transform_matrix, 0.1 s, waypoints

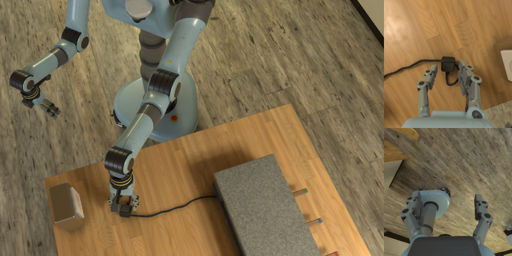R 509 -241 768, -4 0 -100, 0 -100 0, 104. L 748 319 954, 30 11 -95, 33 -94 0, 48. Camera 958 645 2192, -41 -19 -90, -44 90 1
right matrix: 0.999 0.000 -0.039 0.509 0.000 -1.000 -0.001 -0.241 -0.039 0.001 -0.999 0.768; gripper: 0.104
left matrix: 0.894 0.334 0.300 0.748 0.317 -0.942 0.107 0.319 0.318 -0.001 -0.948 0.954; gripper: 0.048

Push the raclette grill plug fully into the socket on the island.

right matrix: 0.999 0.000 -0.039 0.509 0.000 -1.000 -0.001 -0.241 -0.039 0.001 -0.999 0.769
left matrix: 0.892 0.334 0.304 0.753 0.316 -0.943 0.107 0.321 0.322 0.000 -0.947 0.935
